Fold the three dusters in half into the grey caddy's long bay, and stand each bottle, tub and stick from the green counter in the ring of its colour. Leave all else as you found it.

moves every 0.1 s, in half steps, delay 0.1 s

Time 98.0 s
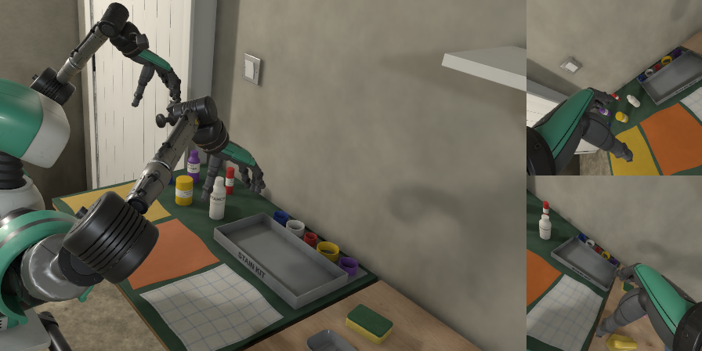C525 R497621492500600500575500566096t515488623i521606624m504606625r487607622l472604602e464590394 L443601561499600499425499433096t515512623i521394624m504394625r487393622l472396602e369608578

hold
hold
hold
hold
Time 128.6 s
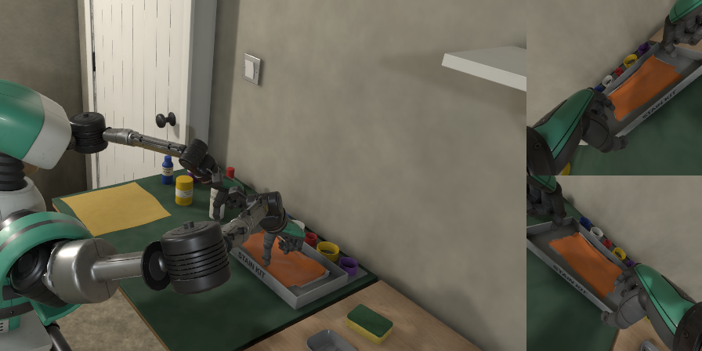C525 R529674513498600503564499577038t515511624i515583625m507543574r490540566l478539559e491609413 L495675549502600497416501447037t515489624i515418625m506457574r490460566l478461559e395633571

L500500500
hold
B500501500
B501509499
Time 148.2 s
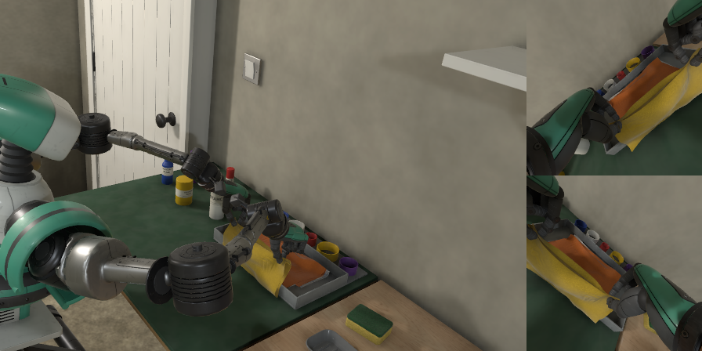C525 R535678518504599509564490576000t515538623i517554624m507545562r490543556l478542551e493619413 L502680554510599502416510447000t516461623i517446624m507455562r490457556l478458551e397634574

R544530544506500495500 L544532544504500493500
R540526542504500496500 L541528541503500494500
R537522539504500496500 L540522540503500494500
R537522537506500497500 L537522537503500494500
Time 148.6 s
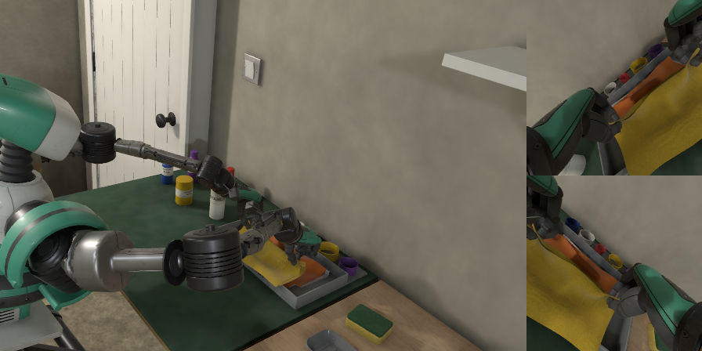C525 R544685527506599512563486576000t515538623i517554624m507545562r490543556l478542551e496617424 L511686562513599504416513447000t516461623i517446624m507455562r490457556l478458551e401639571

R536522532 L536522532e519510477
R533522529503500497500 L534522531502500496500e521508475
R532522528 L532520528
R529524525 L526524525
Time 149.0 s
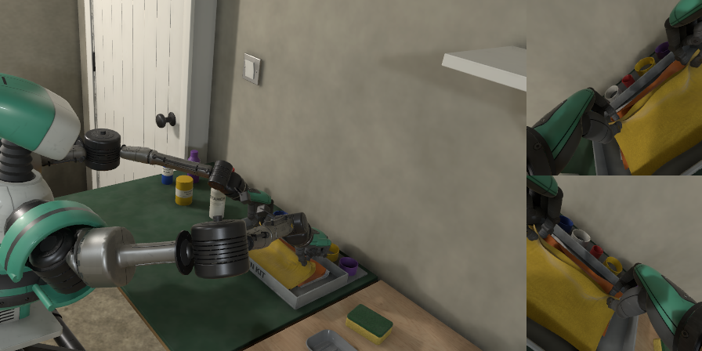C525 R552689534508599515563484576000t515538623i517554624m507545562r490543556l478542551e498619434 L519691569516599506416516448000t516461623i517446624m507455562r490457556l478458551e405641566

R525520521 L522520521
R516516515501500499500 L518518516
R508508509 L511508509
hold
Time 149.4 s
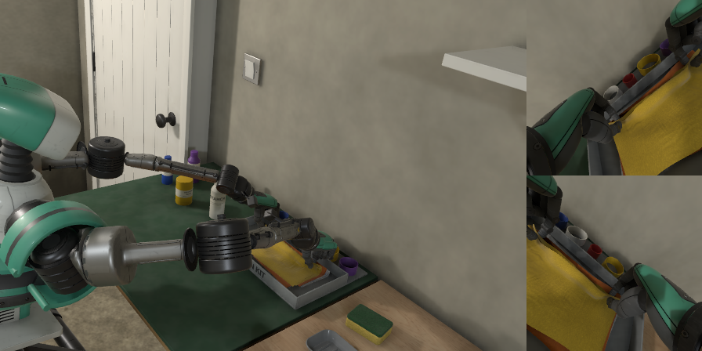C525 R556694538508599515563483576000t515538623i517554624m507545562r490543556l478542551e499622441 L523695573516599506416517448000t516461623i517446624m507455562r490457556l478458551e409644560

L499498499501500499500
hold
hold
hold
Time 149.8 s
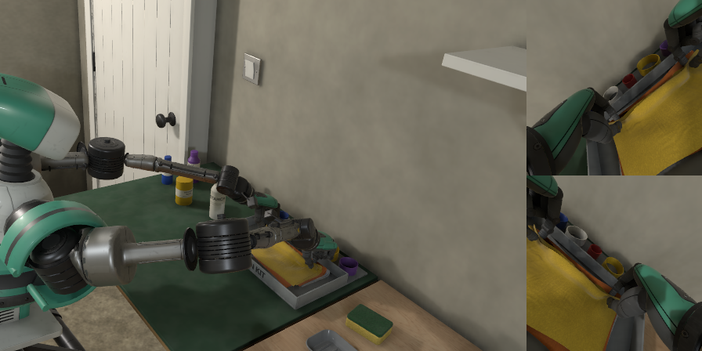C525 R556694538508598515563483576000t515538623i517554624m507545562r490543556l478542551e499622442 L524695573517598506417517448000t516461623i517446624m507455562r490457556l478458551e410645560

hold
R500498497
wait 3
R499496499t501506498i501496498m500500501r500499501 L499496501t500497499i500503499m500500501r499500500
R497490497t500492501i499509501m500499505r500498503l500500502 L497490500t499509501i499490501m500502504r500502503l500500502
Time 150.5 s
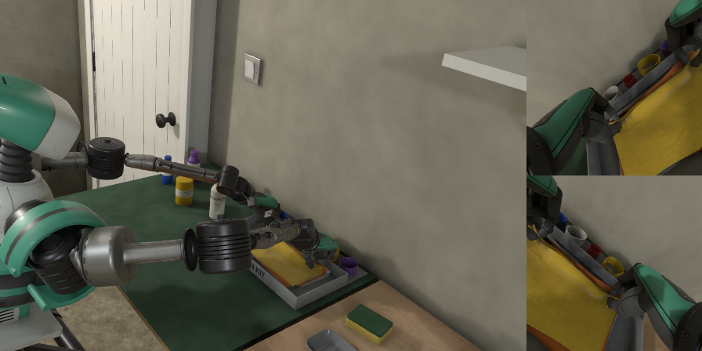C525 R556693538508598515563483576000t515538623i517554624m507545562r490543556l478542551e499622441 L524695573517598506417517448000t516461623i517446624m507455562r490457556l478458551e410645560

R494478497t500478502i498523502m500498509r500497508l501497505 L496478498t499523502i498476502m500503507r500501505l501503505
R490464495499500501500t500473501i498528501m500499506r500499505l501497507 L493464496499498501500t499527502i498472502m500501510r500502506l500502505
R476444492497500503500t500479500r500499503 L483442497499496501500l500501503
R458430490496498501500m499500505r500500502l500500504 L469424499500490503500m500499505r500500502l500500502
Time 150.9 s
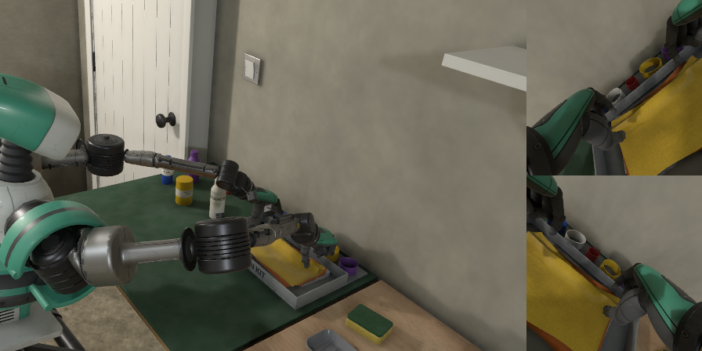C525 R555688537508599515563484576029t515517625i515578626m507544570r490541562l479539557e499621439 L522689573516599506417517447029t515484625i515422626m507457571r490459562l478461556e409643561

R431432488494498503500l500500502e487468457 L446416507503480500500r500500502e466450543
R410440486494496503500r500500502 L430416513504470499500r500500502l501500502e457448545
R401446485493496504500r500500502 L419424524504466499500r500500502e448452546
R400448484493496504500r500500502 L417430534503468500500r500500502l500500502e451460541
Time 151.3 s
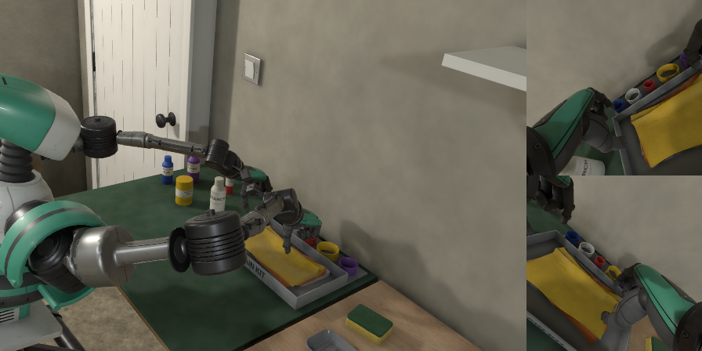C525 R540675534506599512562487577038t515510624i515583625m506543575r490540564l479539559e496614431 L511673575515598511427519435038t515489625i515417626m507457574r490459564l479461558e402634569

R400450484493496504500 L415444547503470500500e445466541
R401450485493496504500 L413456559503472500500e439474540
R401448485493496504500 L416470571503476500500e438482539
R400448484493496504500 L417478578501478501500l501500500
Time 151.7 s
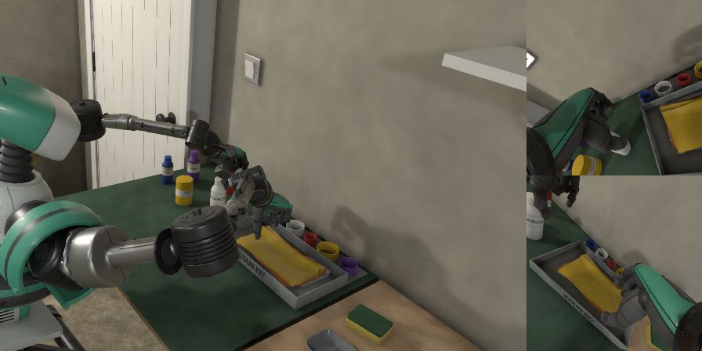C525 R520664531504600507560492579038t515510624i515583625m506543575r490540566l479539559e493609424 L493662585514598516442521421038t515489625i515417626m507457574r490459566l478461559e391627578

R400450484493496504500 L418488582501480501500
R403448487493496504500 L422488584501482501500
R408452487493496504500 L422490584501482501500e434500526
R420458487493496504500 L421490582501482501500e436498522
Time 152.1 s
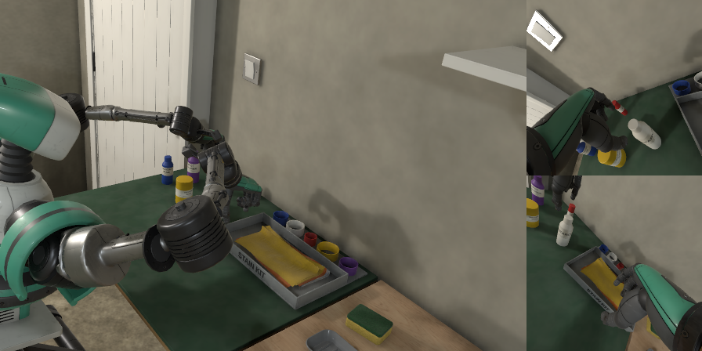C525 R499654527502600503558496581038t515510624i515583625m506543575r490540566l479539559e489603420 L477659602511598518453522414038t515489625i515417626m507457574r490459566l479461559e377626585

R439470491 L422490581501482501500e437498518
R462480494497498503500 L424492582501484501500e437502515
R483490497 L424492582503484500500e440504512
R494496500 L424490582503482500500e442500508
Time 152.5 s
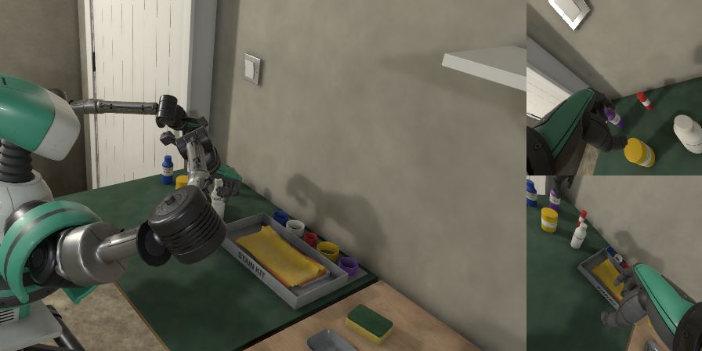C525 R488648525501600500557499582038t515510624i515583625m506543575r490540566l479539559e486599420 L460657620509597521464522409038t515489625i515417626m507457574r490459566l479461559e363626589

L422490581501482499500
L422490581500482500500
L427492577501484501500
L435492569501486501500
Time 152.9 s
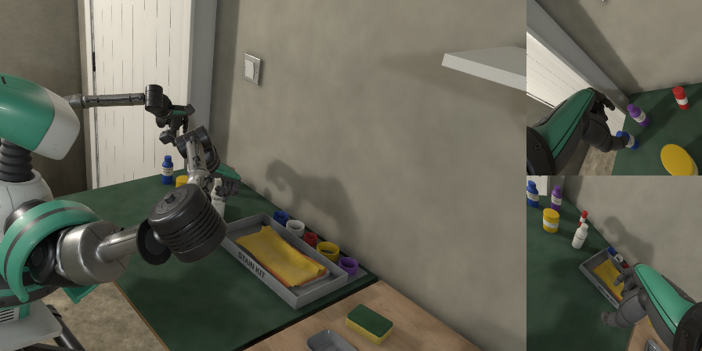C525 R488648525500600500557500582038t515510624i515583625m506543575r490540566l479539559e486599420 L444655636506597522476523406038t515489625i515417626m507457574r490459566l479461559e352627591

L453494549503488500500
L471494530
L487496512500496500500
hold
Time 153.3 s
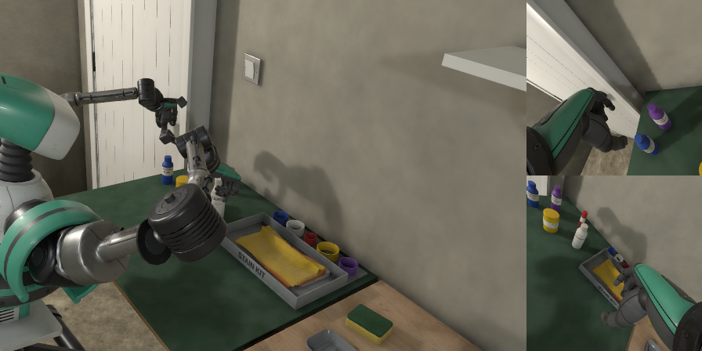C525 R488648525500600500557500582038t515510624i515583625m506543575r490540566l479539559e486599420 L435654646505597524482524405038t515489625i515417626m507457574r490459566l479461559e346628591

L501500499500500500500
Le496492498
L500500500
hold
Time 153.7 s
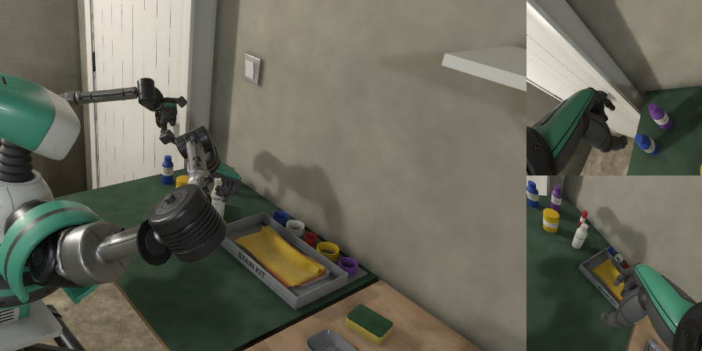C525 R488648525500600500557500582038t515510624i515583625m506543575r490540566l479539559e486599420 L435654646505597524483524405038t515489625i515417626m507457574r490459566l479461559e346628591

hold
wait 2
Lt500501500i501499500m499500501
Lt500505501i502493501m499499512
Lt500513500i505485500m498490532
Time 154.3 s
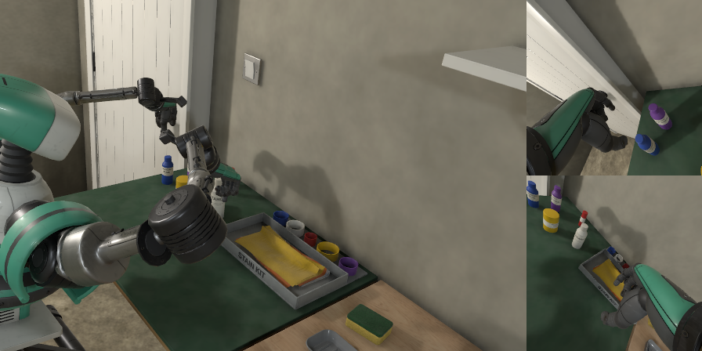C525 R488648525500600500557500582038t515510624i515583625m506543575r490540566l479539559e486599420 L435654646504597524483524405038t515490625i515417626m506457574r490459566l479461559e346627591

Lt500519499i506484500m499461547
Lt500517498i506485498m501441538
Li505491498m502455518
Lm502473502
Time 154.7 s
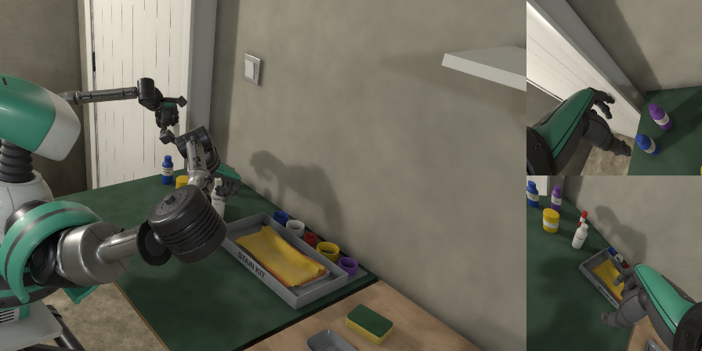C525 R488648525500600500557500582038t515510624i515583625m506543575r490540566l479539559e486599420 L435654646504597524483524405082t515508624i521399626m505423623r490459566l479461559e346627591

Lm500488499
Lt500501500
L497500500
L493500501 B500499499
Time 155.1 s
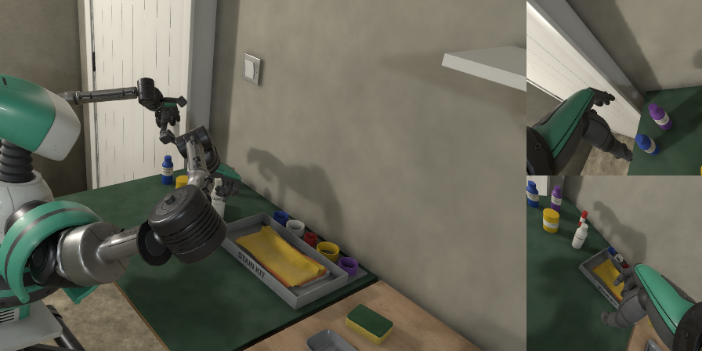C525 R488648525500600500557500582038t515510624i515583625m506543575r490540566l479539559e486599420 L435654646504597524483524405096t515512623i524394624m506394625r490459566l479461559e346627591

L487500504500498500500 B501498497
L483498508 B501497495
L478498509500496500500 B501496493
L471500510500496500500 B501495491
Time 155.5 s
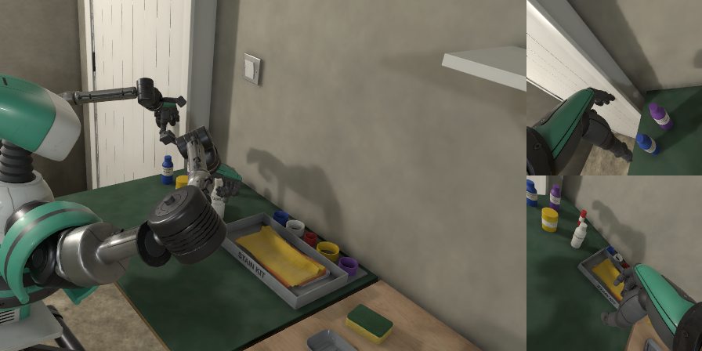C525 R489648524500600500558500582038t515510624i515583625m506543575r490540566l479539559e486599419 L434654646505597524483524404096t515512623i524394624m506393625r490459566l479461559e346627591

L464498512500496500500 B502495490
L457498516500496500500 B502494488
L451500518500494500500 B502493486
L447500519500494500500 B502491485
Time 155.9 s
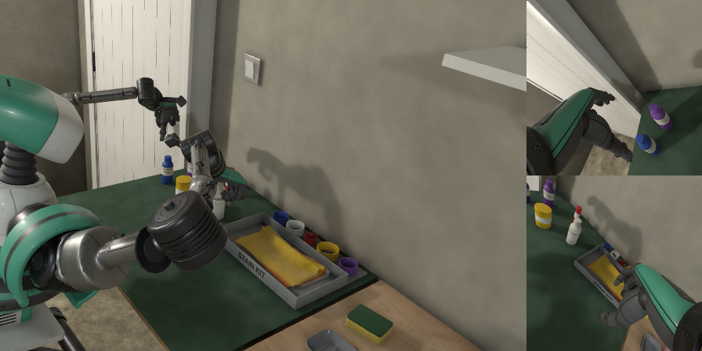C525 R492648520500600500560500580038t515510624i515583625m506543575r490540566l479539559e487599414 L434654646505597524483524404096t515512623i524394624m506393625r490459566l479461559e346628590

L443498518501494501500 B503491484
L437498521501492501500 B503490482
L434500523500492500500 B503490480
L428500526500492500500 B503489480
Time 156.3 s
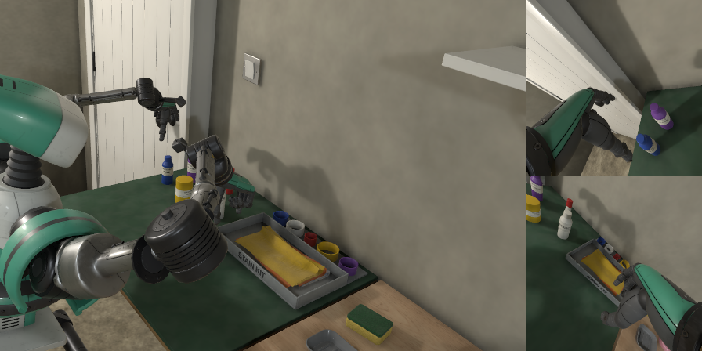C525 R498648513500600500564500577038t515510624i515583625m506543575r490540566l479539559e487599408 L434654646504597524483525405096t515512623i524394624m506393625r490459566l479461559e346630589

L424498527500492500500 B504488479
L420500528499490501500e447506487 B504487478
L420500528499490501500e448504486 B504487476
L418498527500490500500 B503487476
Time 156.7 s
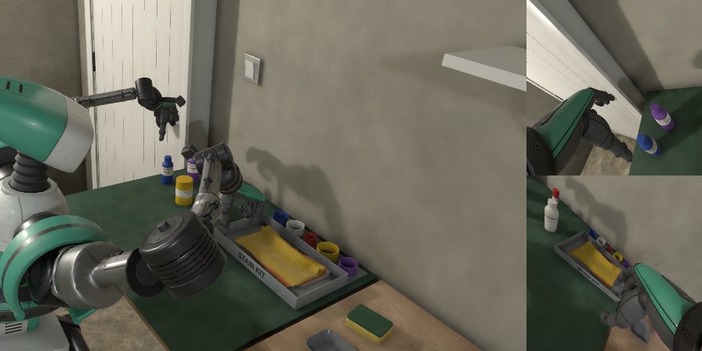C525 R505648503500600500568500573038t515510624i515583625m506543575r490540566l479539559e488599398 L434654646504597524483524405096t515512623i524394624m506393625r490459566l479461559e348632586

L416500530500490500500 B503487476
L411500531500490500500 B504486475
L411500531500490500500 B504486474
L413500532500490500500 B504486475
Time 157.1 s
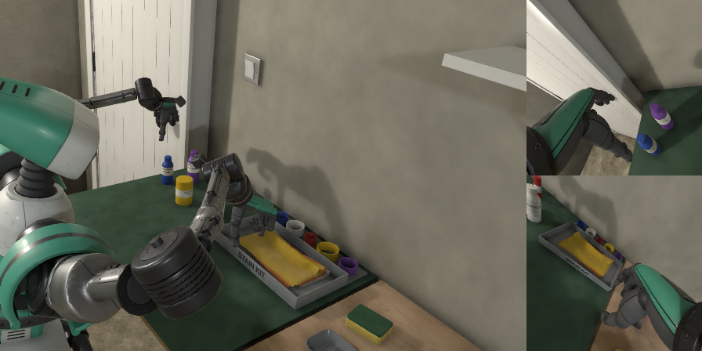C525 R513648489500600500574500567038t515510624i515583625m506543575r490540566l479539559e487599385 L434654646505597524483524405096t515512623i524394624m506393625r490459566l479461559e350635581

L411498531500488500500 B504486475
L408498531500488500500 B504486475
L413498530500490500500 B504486475
L416500530501490501500 B504486475
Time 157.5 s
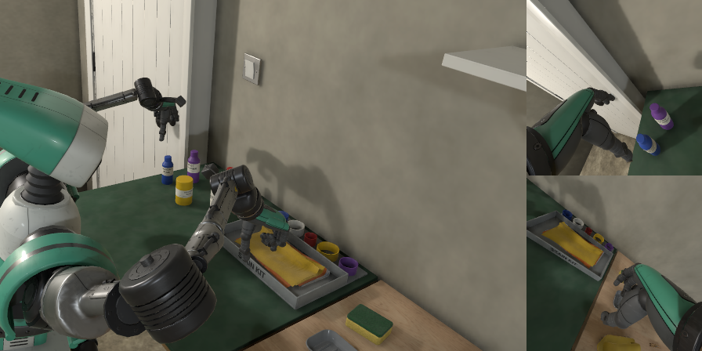C525 R518648478500600500578500562038t515510624i515583625m506543575r490540566l479539559e486599377 L434654646505597524483524404096t515512623i524394624m506393625r490459566l479461559e353637577

L416500530501490501500 B504487475
L418500530500490500500e462516480 B504487476
L420500528500490500500e467516482 B504487478
L423500529499492501500e468514483 B503488478
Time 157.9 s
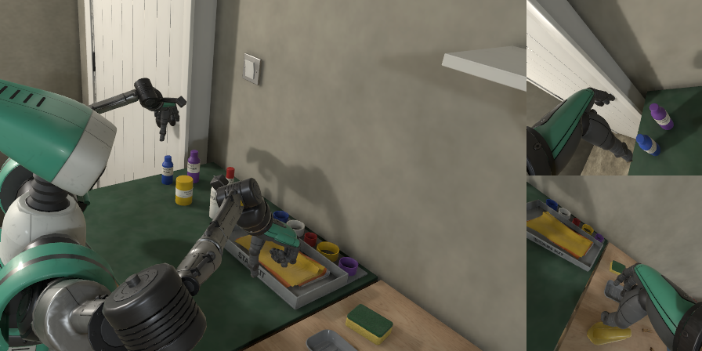C525 R524648465500600500582500557038t515510624i515583625m506543575r490540566l479539559e484599367 L434654646505597524483525405096t515512623i524394624m506393625r490459566l479461559e356640572

L427496524500492500500e472510482 B503489479
L430500525500492500500e474512484 B503489480
L434502523500492500500 B503489482
L443500521500492500500 B503491483
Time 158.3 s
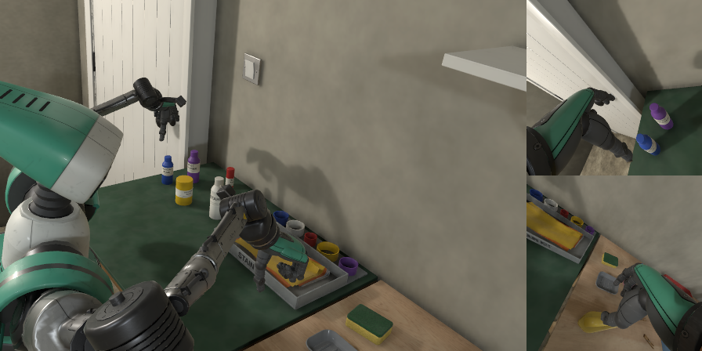C525 R527648454500600500586500551038t515510624i515583625m506543575r490540566l479539559e482599358 L434654646505597524483524404096t515512623i524394624m506393625r490459566l479461559e361643567

L446498518500494500500 B503492484
L450500520500494500500 B502492485
L454502518 B502492487
L460498513500496500500 B502494489
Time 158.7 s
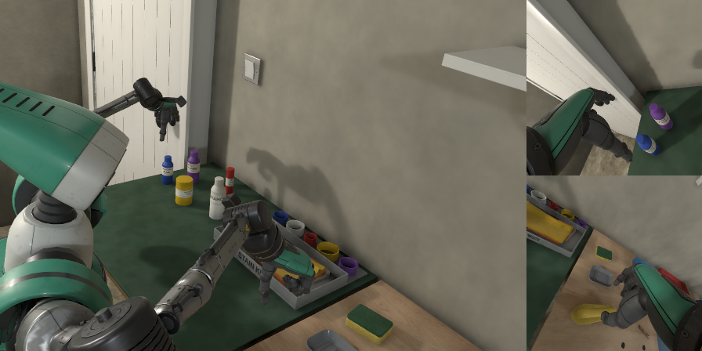C525 R530648445500600500588500547038t515510624i515583625m506543575r490540566l479539559e480599352 L435654646505597524483524404096t515512623i524394624m506393625r490459566l479461559e364644563

L469498510500496500500 B502495491
L477500511500496500500 B501496492
L478502509 B501497494
L486500505 B501498496
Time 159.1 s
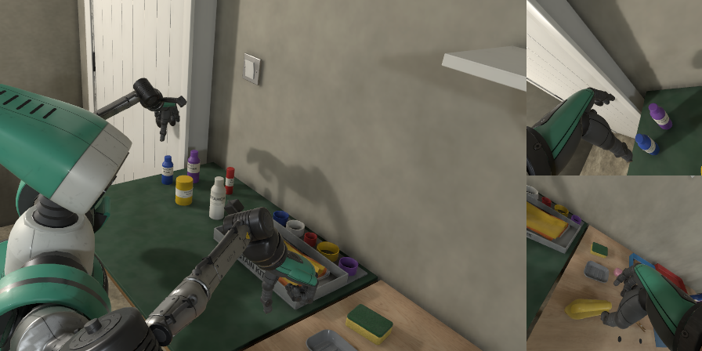C525 R531648439500600500589500545038t515510624i515583625m506543575r490540566l479539559e479599348 L435654646505597524483524404096t515512623i524394624m506393625r490459566l479461559e367645561

L491500503
hold
hold
hold
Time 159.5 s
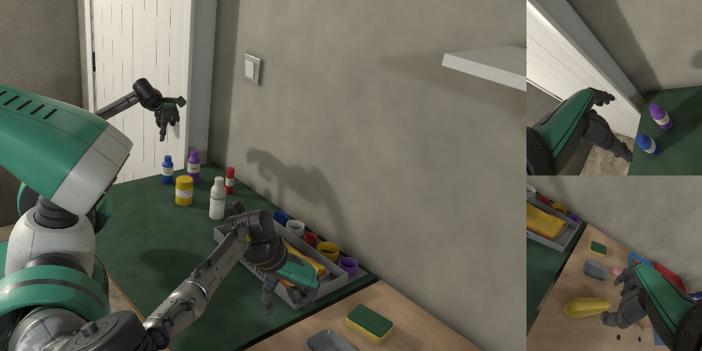C525 R532648438500600500590500544038t515510624i515583625m506543575r490540566l479539559e479599347 L435654646505597524482524405096t515512623i524394624m506393625r490459566l479461559e367645560

L500508500t500493501i500506501m500506500
L500518500t500487501i500511501m500511500
L500536500t500485501i500512500m500512500
L501548499i500507499m500512500
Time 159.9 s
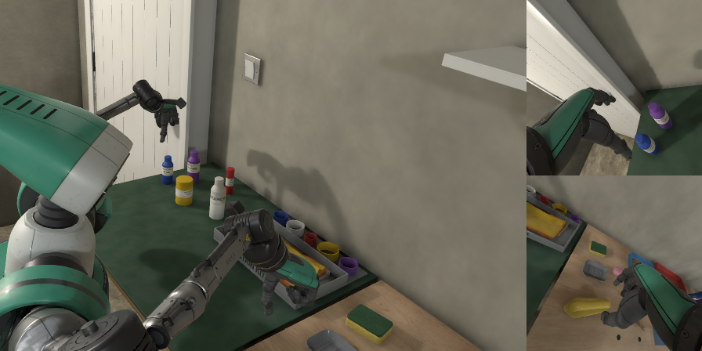C525 R532648438500600500590500544038t515510624i515583625m506543575r490540566l479539559e479599347 L434656646505597524482524405092t515507624i524401626m506399625r490459566l479461559e367645560

L501558499i500508499m500512500
L500556500i500505500m500505500
L500542500t500500498i500505500m500505500
L500526500t500498499i500504500
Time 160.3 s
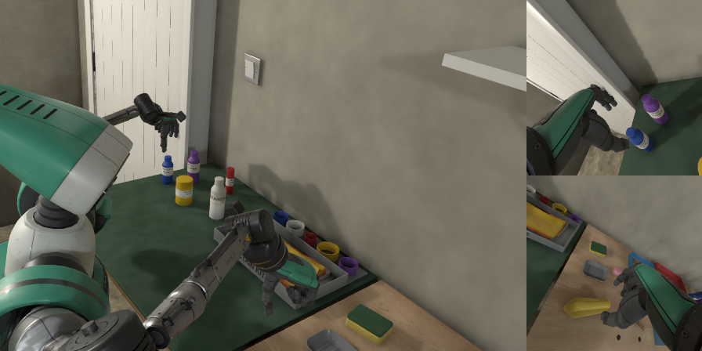C525 R532648438500600500590500544038t515510624i515583625m506543575r490540566l479539559e479599347 L435667646505597524482524405068t515495625i524412625m506413625r490459566l479461559e364646558

L501512499t500496500
L500504500t500499500i500501500
Lt500494500i500503500m500504500r500500499l500500499
Lt500498500i500501500m501501500r500500501l500501500
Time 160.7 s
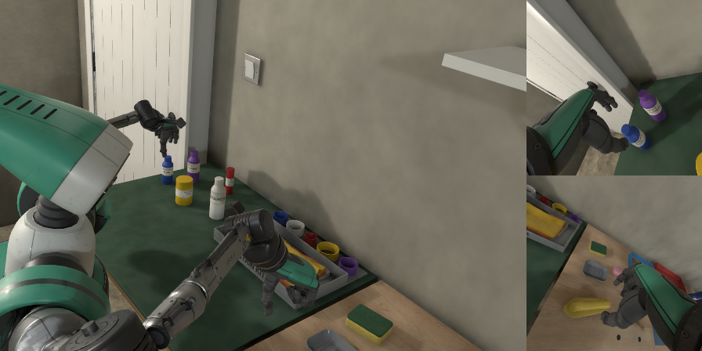C525 R532648438500600500590500544038t515510624i515583625m506543575r490540566l479539559e479599347 L435671646505597524482524405062t515493624i524416625m506415625r490459566l479461559e363646557

Lt500496500i500502500m500502500r500501500l500501500
L500506500t500497500i500504500m500504500r500500501l500500501
L500514500t500495500i500505500m500505500
L500524500i500505500m500505500e497510500
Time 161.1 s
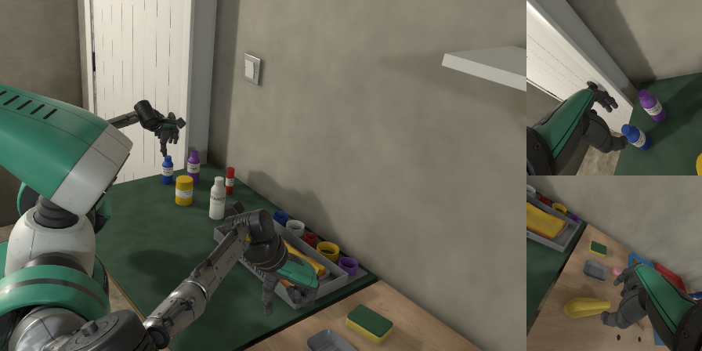C525 R532648438500600500590500544038t515510624i515583625m506543575r490540566l479539559e479599347 L435671646505597524482524405056t515489624i524418625m506418625r490460566l479461559e363646557

L500530500501500501500t500496500i500505500m500505500
L499532499t500496500i500505500m500505500
L499532499t500496500i500505500m500505500
L500526500t500496500i500505500m500505500
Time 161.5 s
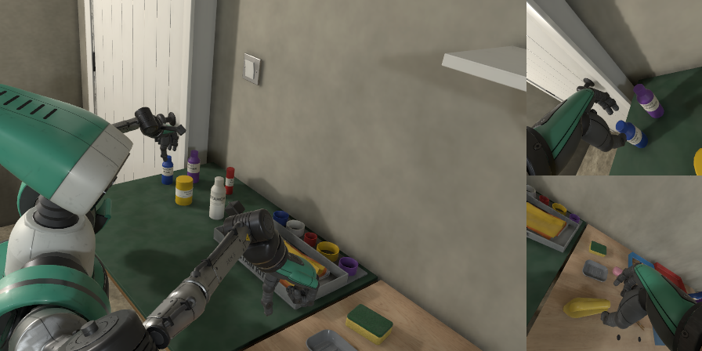C525 R532648438500600500590500544038t515510624i515583625m506543575r490540566l479539559e479599347 L435677646504597524482524405044t515484624i524425625m506425625r490460566l479461560e363648557

L500520500t500496500i500505500m500505500
Lt500496500i500505500m500505500
Lt500496500i500505500m500505500
L500500500t500496500i500505500m500505500
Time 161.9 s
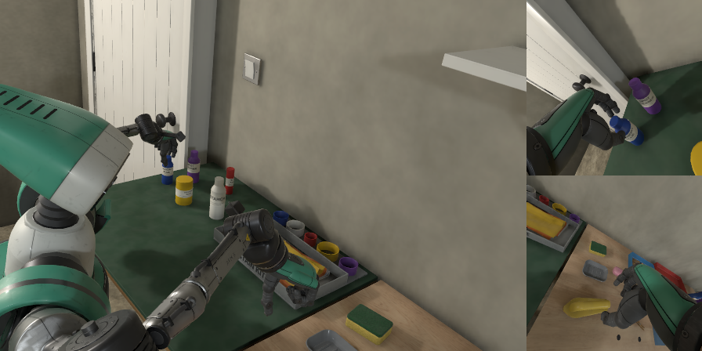C525 R532648438500600500590500544038t515510624i515583625m506543575r490540566l479539559e479599347 L435682646504597524482524405034t515479624i524431625m506431625r490460566l479461560e362648556

Lt500495500i500505500m500505500
Lt500495500i500505500m500505500
Lt500501500i500505500m500505500
Li500505500m500503500
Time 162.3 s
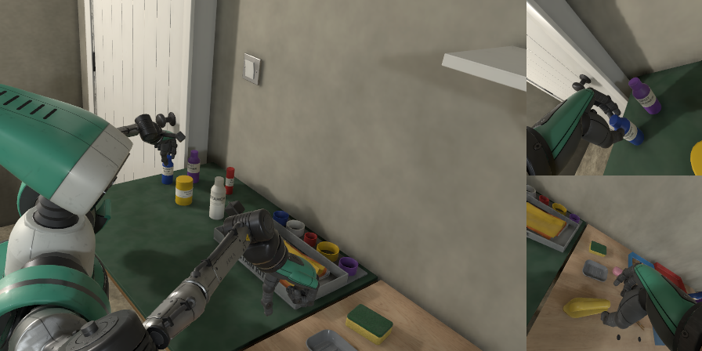C525 R532648438500600500590500544038t515510624i515583625m506543575r490540566l479539559e479599347 L435682646504597524482524405023t515475624i524437625m506437625r490460566l479461560e362648556

Li500505500m500499500
Li500506500
Lt500495499i500502499m500502499
Lt501489498i499502498m500506498r500500498l500500498
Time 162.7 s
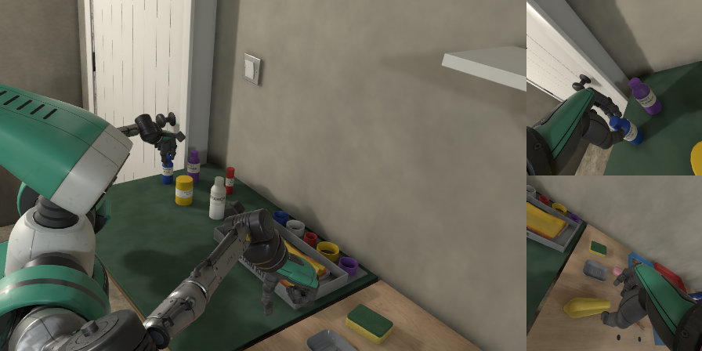C525 R532648438500600500590500544038t515510624i515583625m506543575r490540566l479539559e479599347 L435682646504597524482524405023t515477624i524442626m506438626r490460566l479461560e362648556

Lt501490498r500500497l501500497
Li499503499
Lt501491499i499505499r500500497l501499497
Lt501489498i499506498m500505498r500500497
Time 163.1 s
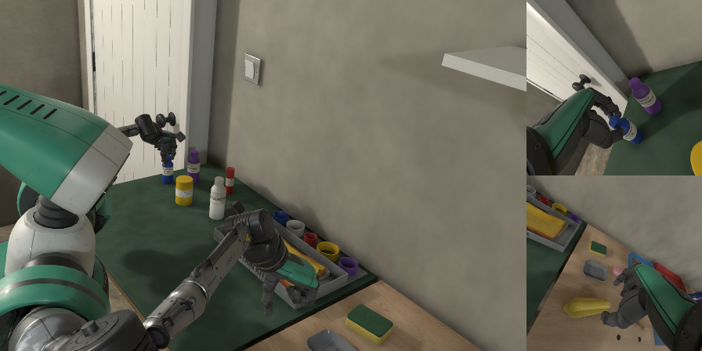C525 R532648438500600500590500544038t515510624i515583625m506543575r490540566l479539559e479599347 L435682646504597524482524405019t515474624i524441625m506440625r490460564l479461557e362648556

L500496500l500500498
L500486500i499506498m500506498r500500497l500500498
L501472499t501489497l500500498
L510448493499502499500
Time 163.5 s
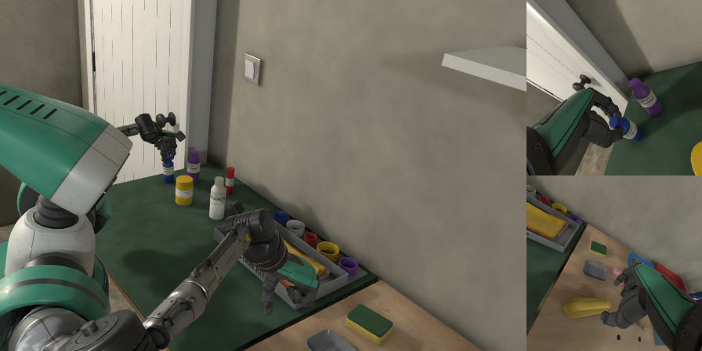C525 R532648438500600500590500544038t515510624i515583625m506543575r490540566l479539559e479599347 L435681646504597524482524405017t515474624i524443625m506441625r490460561l479460555e363647556

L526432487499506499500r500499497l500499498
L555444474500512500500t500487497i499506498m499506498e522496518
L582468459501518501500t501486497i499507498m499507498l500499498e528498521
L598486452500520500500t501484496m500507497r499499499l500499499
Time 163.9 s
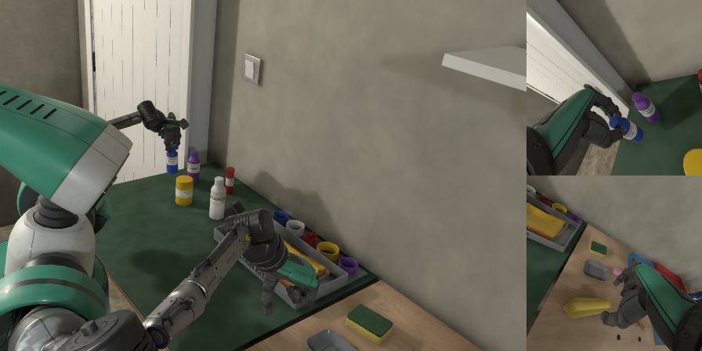C525 R532648438500600500590500544038t515510624i515583625m506543575r490540566l479539559e479599347 L440670643506597523478524405017t515474624i524443625m506441625r490459557l479459552e365646559

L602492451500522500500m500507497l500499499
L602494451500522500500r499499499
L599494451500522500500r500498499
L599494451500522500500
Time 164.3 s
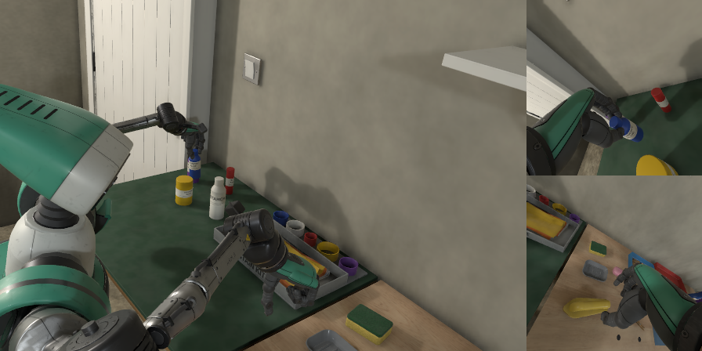C525 R532648438500600500590500544038t515510624i515583625m506543575r490540566l479539559e479599347 L461668633509597522464524410017t515474624i524443625m506441625r490458556l478458551e373644564

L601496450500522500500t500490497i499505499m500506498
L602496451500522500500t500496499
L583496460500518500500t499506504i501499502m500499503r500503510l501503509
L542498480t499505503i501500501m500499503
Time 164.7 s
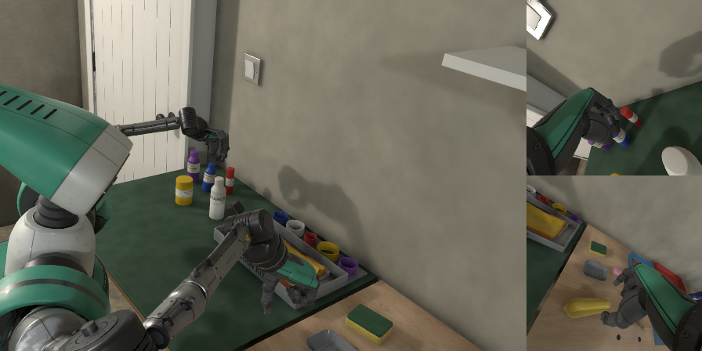C525 R532648438500600500590500544038t515510624i515583625m506543575r490540566l479539559e479599347 L483667623512597521450524417000t516459621i523449624m506449622r490457556l478458551e384640568

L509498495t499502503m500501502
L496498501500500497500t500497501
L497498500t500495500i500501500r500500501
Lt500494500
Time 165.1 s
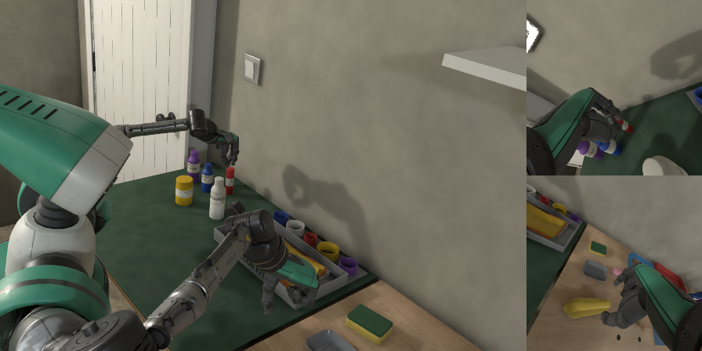C525 R532648438500600500590500544038t515510624i515583625m506543575r490540566l479539559e479599347 L488667620513597520447524419000t515463625i524449625m506449625r490460566l479461560e387640569

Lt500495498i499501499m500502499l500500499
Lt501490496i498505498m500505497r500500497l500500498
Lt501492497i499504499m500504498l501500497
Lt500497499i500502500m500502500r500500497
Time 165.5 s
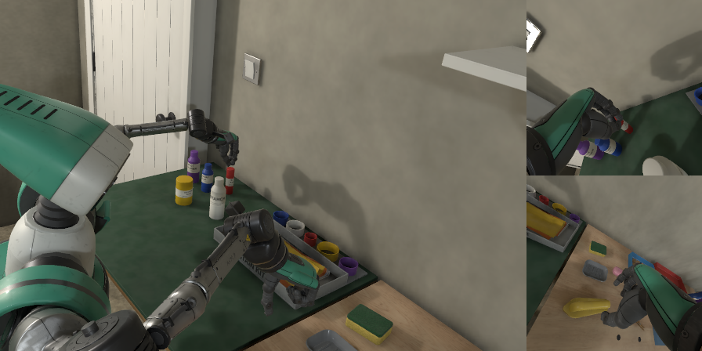C525 R532648438500600500590500544038t515510624i515583625m506543575r490540566l479539559e479599347 L488667620513597520447524419000t515459624i523450625m506450625r490460565l479461559e387640569

Lr500500497l501499497
Ll500500498
L497500503t500501500i500498501m500497500l500500499
L493500507500498500500t500514501i502485502m501483501r500500502l500500502
